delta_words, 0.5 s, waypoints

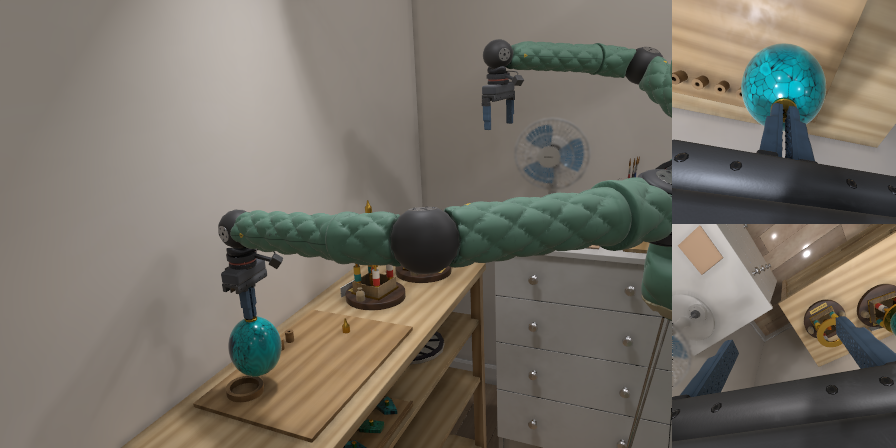R 484 315 1913, 0 100 0, -74 0 -67, 110. L -262 607 1306, -1 100 0, -49 0 -87, 5. Base. Camera 1644, -3 30 95, 100 9 0

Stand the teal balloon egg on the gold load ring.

R right 0 L right 170 up 71 away 84 tipaway 0 close 5 B500500500
